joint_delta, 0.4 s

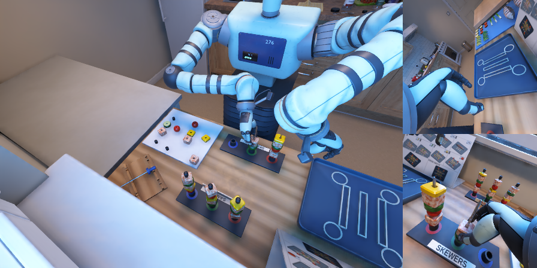R joints 79 24 -72 114 63 -100 143, 423 115 79, 0 42 -91, 100 1 0, 15, tips 13 20 104, 13 56 105, 6 38 53. L joints 127 56 -124 85 -110 130 -69, 497 296 200, -4 -2 -100, 54 -84 0, 27, tips 13 -12 105, 12 -66 105, 5 -36 62. Torso joints 227. Base. Camera 857 199 634, -52 -38 -77, -51 86 -8

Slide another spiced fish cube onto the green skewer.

R492497494496486506498485t500508498i501493499m500500500 L500500500500500500500501t500500500i500500500m500500500 B500500500
